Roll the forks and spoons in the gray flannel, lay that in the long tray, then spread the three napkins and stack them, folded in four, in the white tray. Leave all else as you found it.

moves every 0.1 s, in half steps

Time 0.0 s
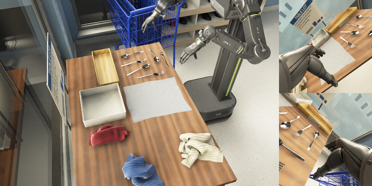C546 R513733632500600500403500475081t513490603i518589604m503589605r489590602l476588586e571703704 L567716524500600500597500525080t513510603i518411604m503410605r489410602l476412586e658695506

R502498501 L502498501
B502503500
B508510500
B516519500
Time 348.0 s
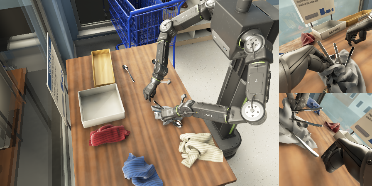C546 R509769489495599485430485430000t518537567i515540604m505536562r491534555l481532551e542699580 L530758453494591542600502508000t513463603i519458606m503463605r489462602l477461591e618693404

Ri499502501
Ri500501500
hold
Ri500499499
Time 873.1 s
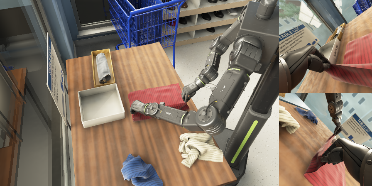C546 R561747470479597492410478464000t511533606i515545606m503541607r489538602l477539592e621715553 L489745453472593525571537440000t513465604i518459605m501460607r489462603l476460592e565676384

R496476555499516503500 L490466558502500506500
R496478555501516502500e509494533 L490468558502500506500
R497482553500516500500 L490472558502500506500
R495486553500516500500 L490480558504500505500
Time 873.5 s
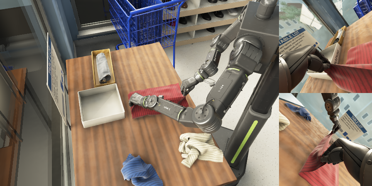C546 R560744479477597493407476472000t511533606i515545606m503541607r489538602l477539592e622714558 L487740462470592526570540441000t513465604i518459605m501460607r489462603l476460592e562678387

R495494552500518500500 L489488558
R495502553500520500500 L489496558501498504500
R496510551500520500500 L490508558e479530540
R496516551499522498500 L490516558501496502500e483534545
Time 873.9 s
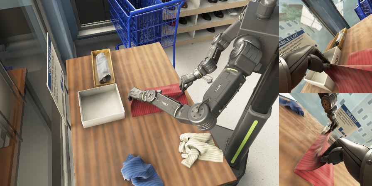C546 R558743488477597495405476482000t511533606i515545606m503541607r489538602l477539592e625714562 L485740472468591527570541442000t513465604i518459605m501460607r489462603l476460592e559682393

R496522551501522497500 L490522558e485536549
R496524551501524497500 L491522559e486538551
R496526551501524497500 L491524559499498503500e488540552
R496524551501524497500 L491524559499496503500e489538554
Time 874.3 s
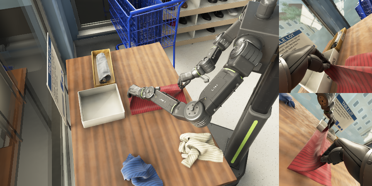C546 R557747496478597498403478494000t511533606i515545606m503541607r489538602l477539592e629714563 L483744481468591527571542443000t513465604i518459605m501460607r489462603l476460592e557688401

R495524552501524497500 L490524558e492536557
R496524551501522497500 L492526555501496502500e493534559
R497526548502522499500 L493526552e494532556
R498526544502520499500 L493526548500496500500e496530555
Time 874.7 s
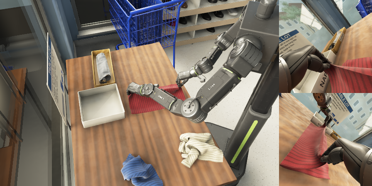C546 R555751504479598501402479506000t511533606i515545606m503541607r489538602l477539592e631715564 L481749491467591526571542444000t513465604i518459605m501460607r489462603l476460592e555694410

R498526539499520498500 L493526543
R497524536499518498500 L494526539
R499526530499516498500 L496528534498498501500
R499526526501514497500 L496528529
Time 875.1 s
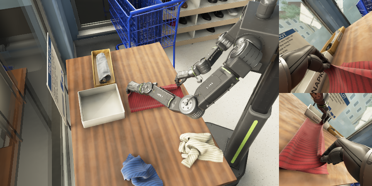C546 R554755510480598503404480517000t512533606i515544606m503541607r489538602l477539592e633715564 L480754497467591526572541445000t513465604i517459605m501460607r489462603l476460592e555698418

R501526525501514497500 L498528527498496501500
R501526523499514498500 L497528525
R499526524499514498500 L497530525
R499526524499514498500 L497530525500498500500
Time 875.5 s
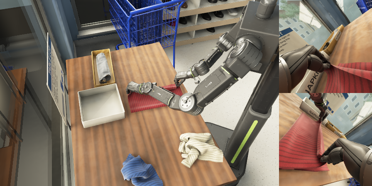C546 R554760513481598504405481524000t512533606i515544606m503541607r489538602l477539592e634716563 L479759502467591524573541446000t513465604i517459605m501460607r489462603l476460592e556701425

R501524523501514497500e497502499 L497528525500498500500
R500524522499514498500 L497526525
R501522519499512498500 L496522523500498500500
R500518517499510498500 L497518519
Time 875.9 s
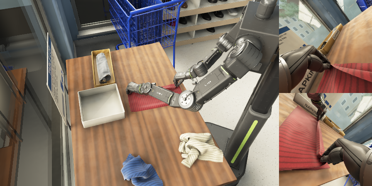C546 R553764517483598505407482532000t512533606i515544606m503540607r489538602l477539592e634716563 L479764506467591524574541446000t513465604i517459605m501460607r489462603l476460592e557704432

R503512512 L499514513500498500500
R502508510500504500500 L501508508
L502504506
R503502503
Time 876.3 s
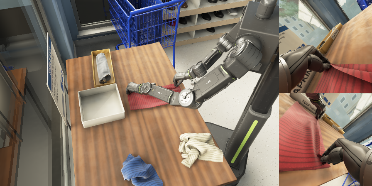C546 R553766519484598506408483534000t512533606i515544606m503540607r489538602l477539592e635716563 L478766508467591524574541447000t513465604i517459605m501460607r489462603l476460592e557705435

hold
hold
R503498503 L500498500
R503498507 L499498503
R503498512 L500496504
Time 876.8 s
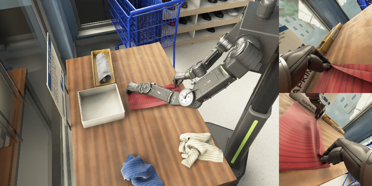C546 R553766519484598506408483534000t512533606i515544606m503540607r489538602l477539592e635716563 L478766508467591524574541447000t513465604i517459605m501460607r489462603l476460592e557705436

R501496514 L498496507
R501496514 L498494507
R503496512 L500496506
R504498509 L501496504
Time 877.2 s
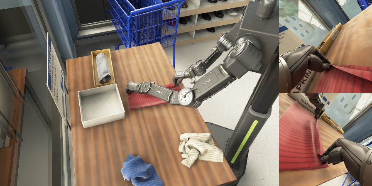C546 R553766521483598506408482534000t512533606i515544606m503540607r489538602l477539592e635716564 L478766509467591524574541447000t513465604i517459605m501460607r489462603l476460592e557704437

hold
hold
hold
Rt503524491i502486495r500501500l500501500 Lt502483493m502507496
Rt502514495i502493498m500500498r499506501l499505501 Lt501490496i500503498m502501497r499494500l499495501
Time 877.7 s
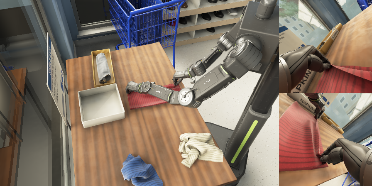C546 R553765521483598506408482534000t514534606i520544606m503540606r489538602l477540592e635716565 L478766509467591524574541447000t513465604i517459605m501460607r489462603l476460592e557705437

Rt500496499i501508500m500512500r499515502l497517502 Lt500505499i500489501m501489499r499486501l498487501
R504500500t497483499i498518500m500522500r499519501l499521500 Lt500515500i500482500m501483499r499482500l500479500
Rt498480499i499517499m501519500r500518500l500519499 Lt500517501i500482500m501482499r500483500
Ri499513499m501512499r501511499l501508499 Li500488499r501490499l502491499
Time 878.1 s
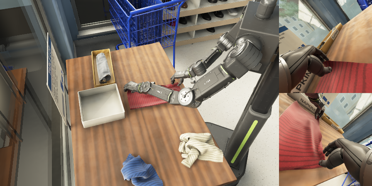C546 R553766521484598506408483534024t513522605i518558606m503558606r488557603l476560593e635716565 L478766509467591524574541447020t513477604i518444606m503444606r488445603l476442593e557704437

Rt500494499i499505499r501507499l501505499 Lm501495500r501494499l501496499
Ri500501500 Lt500502500
Lr500499500
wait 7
R501498502 L501498502
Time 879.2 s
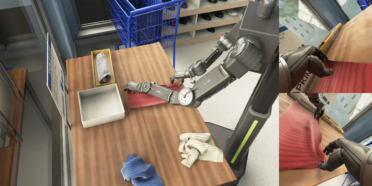C546 R553766521484598506408483534034t513516604i518563606m504563605r489563602l477564592e635716565 L478766509467591524574541447031t513482605i518439605m504439606r489439602l477438592e557705437

R500498506 L500498506
R496498512 L498498512
R496498517 L497496514
R493498520 L494496517
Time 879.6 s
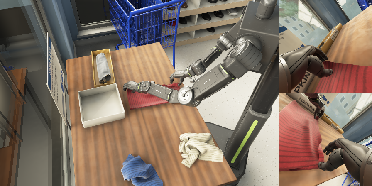C546 R552766523484598506408483534034t513516604i518563606m504563605r489563602l477564592e635715565 L477766511467591524574541447031t513482605i518439605m504439606r489439602l477438592e556704438

R494498522 L493496520
R492498523 L494496522
R492496524 L495494521
R494492522 L497488519
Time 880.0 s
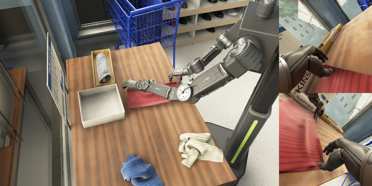C546 R551765527484599506408483534034t513516604i518563606m504563605r489563602l477564592e635714567 L476765514467591524574541447031t513482605i518439605m504439606r489439602l477438592e555703443

R492484518 L498482516
R492476514 L500476511
R494470511 L502468510
R495464510 L504462509
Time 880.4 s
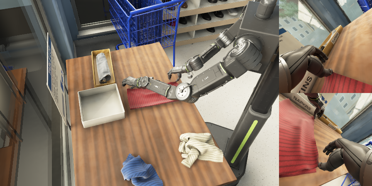C546 R549762530484598506408483534034t513516604i518563606m504563605r489563602l477564592e635713570 L475762516467591524574541447031t513482605i518439605m504439606r489439602l477438592e554702443

R495462510e489488515 L504462509
R494462511e487488516 L503462507
R495466509e488488513 L503464507
R497472508 L502472506
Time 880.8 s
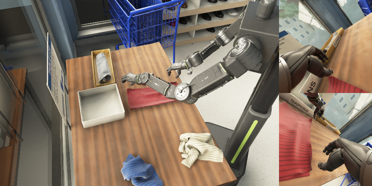C546 R548756531484598506408483534034t513516604i518563606m504563605r489563602l477564592e634712572 L475756518467591524574541447031t513482605i518439605m504439606r489439602l477438592e552701440

R498480505 L503480503
L503488501
R501494502 L503492501
hold
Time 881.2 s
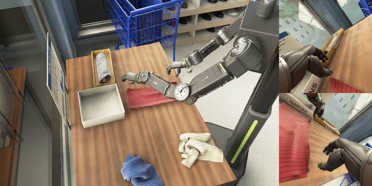C546 R548754532484598506408483534034t513516604i518563606m504563605r489563602l477564592e633711573 L476753518467591524574541447031t513482605i518439605m504439606r489439602l477438592e552700439

R502498499
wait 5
R501498497
hold
hold
hold
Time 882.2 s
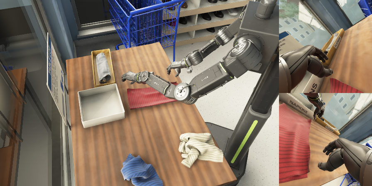C546 R548754532484598506408483534034t513516604i518563606m504563605r489563602l477564592e633711573 L476753518467591524574541447031t513482605i518439605m504439606r489439602l477438592e552700439

R498498501500496500500t500498500i500502499m500503500r500502500l500503500 L510498492499498498500t500503500i500498500m500497500r500497500l500497500
R492498501499492498500t500492500i500507499m500508500r500508500l501506500 L519496482499494496500t500508500i500492500m500492500r500491500l500491500
R483496500497484497500i500507500r500507500 L535492465497490493500t500509500i500491500m500491500r500490500l501493500e507502452
R473492498496476495500 L549490449497486488500
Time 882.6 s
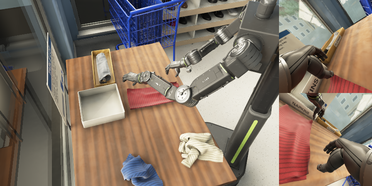C546 R546753532485599504406484529048t512509604i518569605m504570605r489570602l477570592e632710574 L479753515469592522577538449046t512490605i518431605m503431606r489430602l477430592e553700436

R467490498494470496500l500503500 L561490437497484486500l500497500
R463490498494468496500 L567490431498484484500
R463490498493466494500 L568490428497484482500
R463490498493466494500 L568488428497482482500
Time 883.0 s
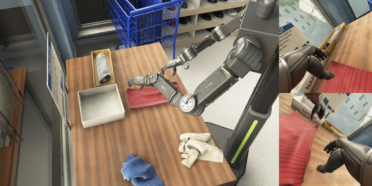C546 R539752531488599498401488512050t513508604i518570606m504570605r489571602l477573592e627706577 L489751503475595518585530457049t513492605i518430605m503430606r489429602l477427592e556701422

R462490496493466494500 L569490430497480482500
R459494495493466494500 L571494434497480482500e524492437
R457498485493466494500 L572502442499478481500
R453506473493466494500 L571510451499476481500
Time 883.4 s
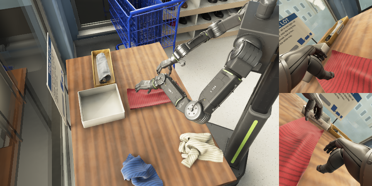C546 R533752530492599494401491495050t513508604i518570606m504570605r489571602l477573592e620701580 L499750494482597515591522466049t513492605i518430605m503430606r489429602l477427592e561700411

R448512460493468494500 L572518459501472480500
R445518453495468493500 L572524465501468480500
R443522449494468491500 L573528471503468480500
R445524448494468491500e419466448 L571528474503468480500
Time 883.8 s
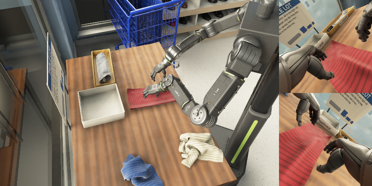C546 R523755521499599489404496474050t513508604i518570606m504570605r489571602l477573592e609697574 L513754487491599514598511484049t513492605i518430605m504430606r489429602l477427592e567703407

R449524453495472493500 L564530477502470482500
R456524459496476495500 L557530480502474484500
R471526470497484497500 L540532486500482489500e518512502
R486528482 L526532494500490494500
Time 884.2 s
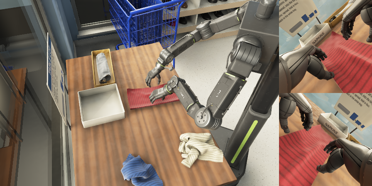C546 R516760515504599487408499461050t513508604i518570606m504570605r489571602l477573592e598693565 L521760483498599514600503498049t513492605i518430605m504430606r489429602l477427592e573705406

R496532491500496500500 L513534499
R500534496 L506534504
R503534497 L503534503
R504532499 L503532503
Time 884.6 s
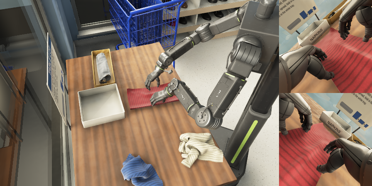C546 R516766514505599487408499460050t513508604i518570606m504570605r489571602l477573592e597694560 L522765484498599514600502499049t513492605i518430605m504430606r489429602l477427592e574707408

R504524499 L503524501
R504516499 L503516501
R504508499 L503508501
R504506500
